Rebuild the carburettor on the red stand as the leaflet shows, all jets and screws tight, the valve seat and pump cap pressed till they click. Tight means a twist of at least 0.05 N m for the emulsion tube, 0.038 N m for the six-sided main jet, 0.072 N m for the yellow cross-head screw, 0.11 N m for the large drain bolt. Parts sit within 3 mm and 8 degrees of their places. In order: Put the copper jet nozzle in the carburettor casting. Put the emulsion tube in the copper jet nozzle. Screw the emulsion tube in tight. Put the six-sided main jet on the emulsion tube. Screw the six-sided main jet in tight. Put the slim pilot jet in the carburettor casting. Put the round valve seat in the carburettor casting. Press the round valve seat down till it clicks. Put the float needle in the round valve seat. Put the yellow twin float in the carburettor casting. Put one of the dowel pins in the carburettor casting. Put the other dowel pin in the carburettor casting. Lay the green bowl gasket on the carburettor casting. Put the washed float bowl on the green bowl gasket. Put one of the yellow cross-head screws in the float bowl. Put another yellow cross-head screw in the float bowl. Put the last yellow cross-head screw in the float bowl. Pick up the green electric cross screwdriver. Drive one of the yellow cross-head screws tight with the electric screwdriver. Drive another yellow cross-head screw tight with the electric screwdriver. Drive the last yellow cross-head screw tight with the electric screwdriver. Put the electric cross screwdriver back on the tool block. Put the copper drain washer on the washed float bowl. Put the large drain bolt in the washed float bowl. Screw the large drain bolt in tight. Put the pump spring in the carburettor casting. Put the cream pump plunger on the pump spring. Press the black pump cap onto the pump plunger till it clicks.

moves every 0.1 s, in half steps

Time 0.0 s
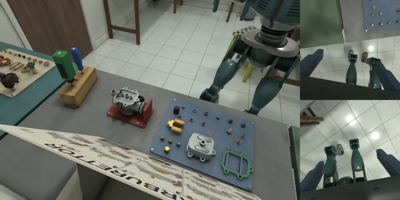C546 R580573441501600501429500571110e539529503 L622564345499600500428500570110e695522358

hold
B503499503
B512495511
B524490522
B536486532
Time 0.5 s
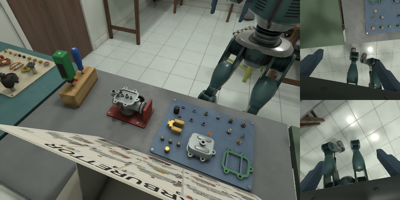C546 R575573435500600500426500567110e533529496 L621564340499600500425500566110e694522357

B545483540
B552480547
B556479551
B559478554
B559478553
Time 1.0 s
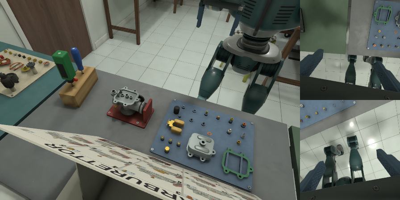C546 R556573404500600501415500552110e505529459 L619564320499600500414500551110e687522351

B555479550
B549482545
B541485537
B531488529
B520492519
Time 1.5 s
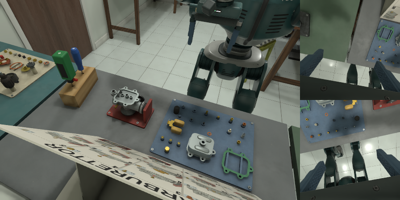C546 R545573378501600501408500539110e486529422 L620564304499600500408500538110e683522345

B508496508
hold
hold
hold
hold
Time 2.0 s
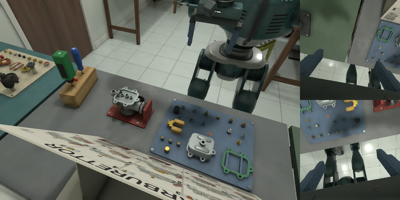C546 R545573378500600501408500539110e484529419 L620564304499600500407500537110e683522344

hold
hold
R511512494 L506500503
R524526485500502500500 L514500509
R542542472500504500500 L526500516
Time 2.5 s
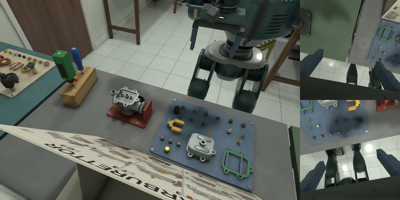C546 R549577375500600501408500540110e485530416 L622564305499600499407500538110e684523345

R553554464500506500500 L538500521
R561564462500506500500 L549502529
R563566461499506498460e544514437 L556502534
R563566461497506499460 L563500539
R564564458497506499460 L569500541
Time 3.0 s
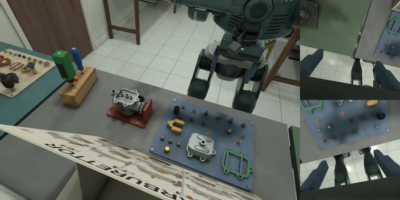C546 R565594365500600501411500545094e497534399 L637564315499600499407500538110e698527351

R564566458500506500460 L569502543e563526539
R564566458500506500460 L569502543
R564566458497506499460 L566500540
R560564460497506499460 L561500536
R553562464499506498460 L552500531
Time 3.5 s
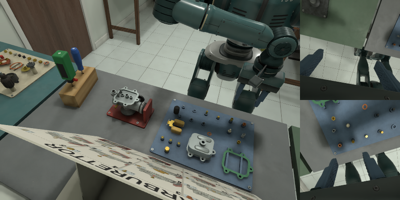C546 R582612354499600500413499550049e514543384 L654565326499600499407499537110e714536362

R542558472499506498467 L541500526
R528552481 L527500518
R517546489 L517500511
R508534494 L507500505
R501524497
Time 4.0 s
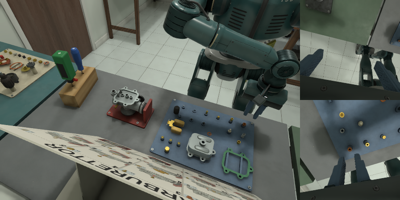C546 R588625350500600500414500551021e522551379 L660565330499600500407499537110e718541366

R500512500 L500500500
R500504500
hold
hold
R499512498
R499524498
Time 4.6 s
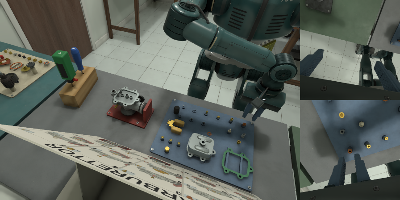C546 R588628350500600500414500551021e522552379 L660565330499600500407500537110e718541366

R498532496
R498534496
R499530498
R499520498
R500516500
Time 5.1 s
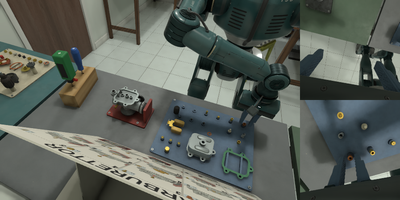C546 R588635349500600500414500551021e523557378 L660565329499600500407500537110e718541366

R500514500
hold
hold
R500500500500500500496
hold
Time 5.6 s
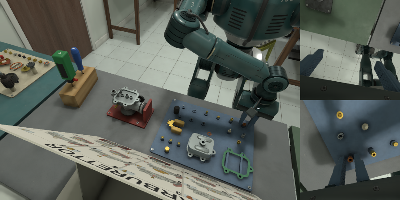C546 R588637349500600500414500551017e523558378 L660565329499600500407500537110e718541366

R500500500500500500496
R500500500500500500496
R500500500500500500496
R500500500500500500497
R500500500500500500497
hold
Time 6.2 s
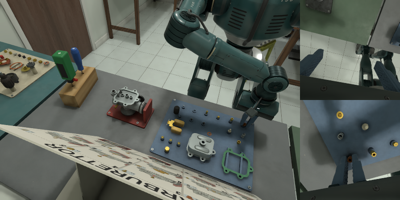C546 R588637349500600500414500551011e523558378 L660565329499600500407499537110e718541366

R500500500500500500497
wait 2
R498480501
R496458502e495468503
R488436502500504500500
R471426506500510500500
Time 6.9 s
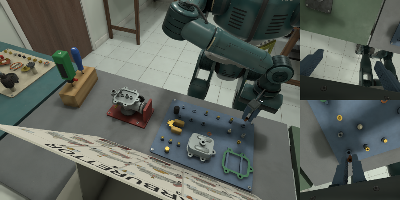C546 R586626350500600500415500553011e521552379 L660565329499600500407499537110e718541366

R445440511501522502500
R422464515501532502500
R410476517500534500500
R404478518500536500500
R404480518502536499500
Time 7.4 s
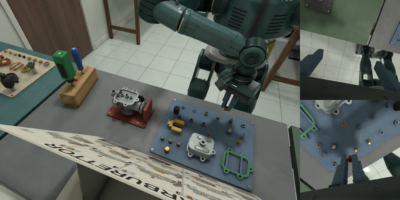C546 R563616354500600500435500576011e503545390 L660565329499600500407499537110e718541366

R405480517502536499500
R406480519501536502500e443484563
R404480518501536502500e445484569
R405480517500536500500
R405480517500536500500
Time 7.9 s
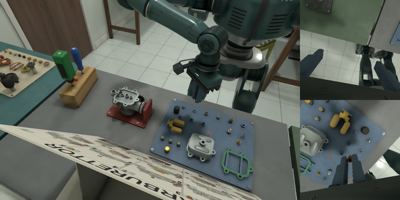C546 R537611359500600500465500594011e486542409 L660565329499600500407499537110e718541366

R405478517501536502500
R405478517501536502500
R405482517500536500500
R404484518500536500500e476500567
R404486518501536502500e482496561
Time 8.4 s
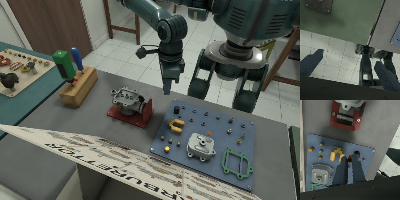C546 R510606364500600500499500600011e477542428 L660565329499600500407499537110e718541366

R404488518501536502500
R405492517500536500500
R404496518500536500500
R410498517500534500500
R422502515500530500500
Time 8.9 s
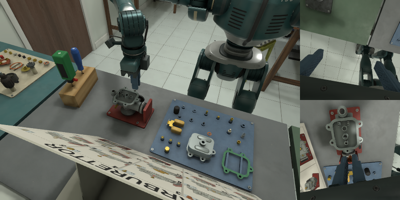C546 R485604368501600500532500595011e473545441 L660565330499600500407499537110e718541366

R440508511501522502500
R463516506501514502500
R483520502
R494520501
R498512501
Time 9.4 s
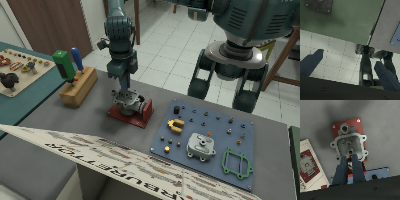C546 R478609370500600501540499592011e472547444 L660565329499600500407499537110e718541366

hold
R502500499
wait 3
R500508500
R498514501
R499514503
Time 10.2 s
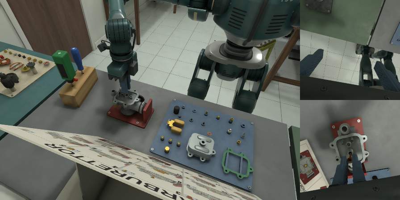C546 R478610370500600501540499592011e472548444 L660565329499600500407499537110e718541366

R499510503
R500506500
hold
R500500500
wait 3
R500502500
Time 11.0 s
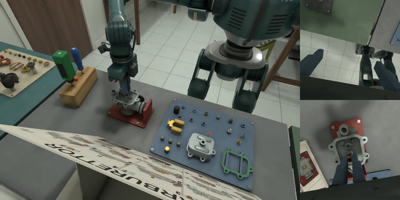C546 R478612370500600501540499592011e472548444 L660565329499600500407500537110e718541366

R498506501
R499508503501500497500
R500506500
R500504500
R500504500
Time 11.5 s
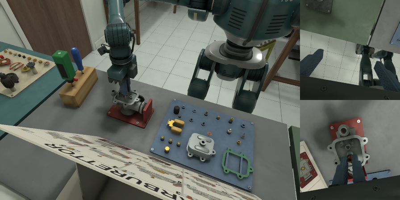C546 R478613370501600501540499592011e472549444 L660565329499600500407499537110e718541366

R500506500
R500506500
R500506500e501494497
R500506500
R500504500
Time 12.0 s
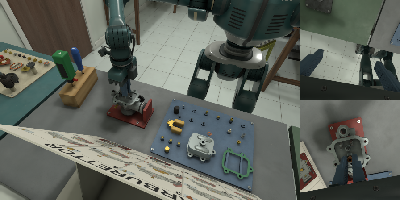C546 R478615370501600501540499592011e472548443 L660565329499600500407500537110e718541366

R500506500
R500506500
R500506500
R500504500
R500502500
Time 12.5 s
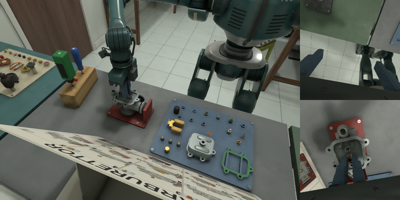C546 R478616370501600501540499592011e472549443 L660565329499600500407499537110e718541366

hold
hold
R500502500500500500504
hold
hold
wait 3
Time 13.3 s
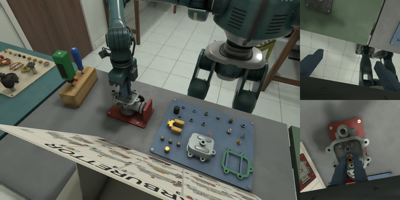C546 R478616370501600501540499592015e472549443 L660565329499600500407499537110e718541366

R500482500
R506464499500496500504
R535464493498480501500
R569478489500460500500
R589494485500446500500
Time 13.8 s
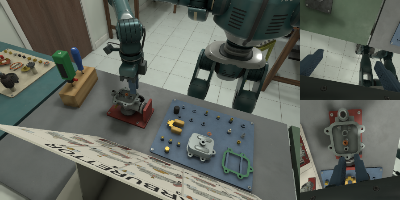C546 R488610369501600501520499598019e473547442 L660565330499600500407500537110e718541366

R599506483500440500500
R604512483500438500500e510490450
R604512483500438500500e514488443
R602514483500438500500e519490436
R604516483500438500500
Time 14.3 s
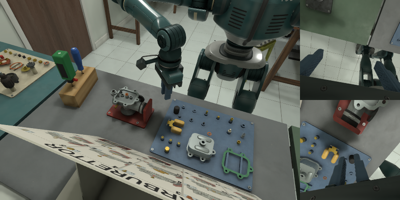C546 R516613364500600501462499592019e476545428 L660565329499600500407500537110e718541366

R602516483500438500500
R602516483499438498500
R602516483499438498500
R604516483500438500500e545500422
R602516483500438500500e553500423
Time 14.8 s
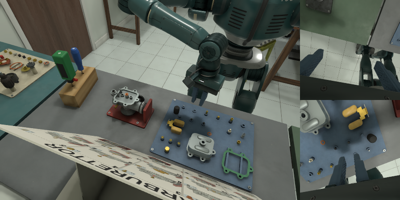C546 R544617360499600501416499555019e486545407 L660565329499600500407500537110e718541366

R599516483500438500500e560508424
R601516482499438498500e564512428
R602518483499440498500e569512433
R591518484500444500500
R579520486500450500500
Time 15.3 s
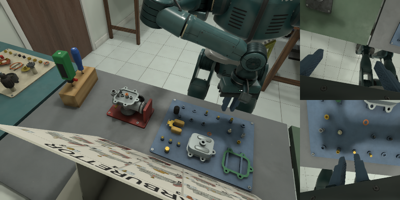C546 R571622355499600501400499501019e505548388 L660565329499600500407500537110e718541366

R554528492499466498500
R531536495499484498500
R512532496500494500500
R504524500
R500514500
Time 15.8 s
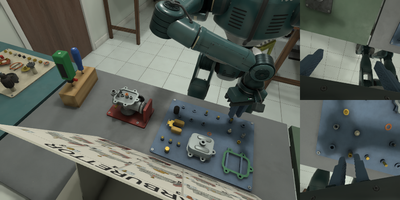C546 R577630354500600501401500489019e512553383 L660565329499600500407500537110e718541366

hold
hold
hold
R500506500500504500500
R500514500500508500500
R500518500
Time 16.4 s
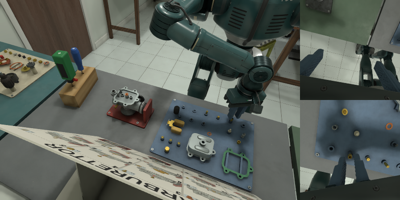C546 R577632354500600501400500492019e512554383 L660565329499600500407499537110e718541366

R500518500499502498500
R500516500499502498500
R498512501
R500508500
hold
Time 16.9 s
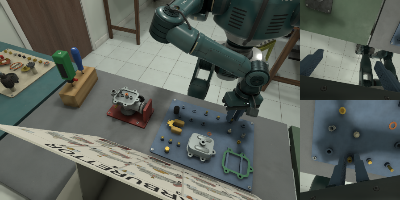C546 R577635354500600500400500493019e512557383 L660565329499600500407499537110e718541366

hold
R500500500500500500482
hold
hold
hold
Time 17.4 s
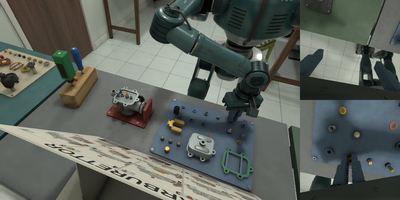C546 R577636354500600500400500493008e512557383 L660565329499600500407499537110e718541366

hold
hold
R500480500
R496456500
R481432503500502500500
R463422506501504502500
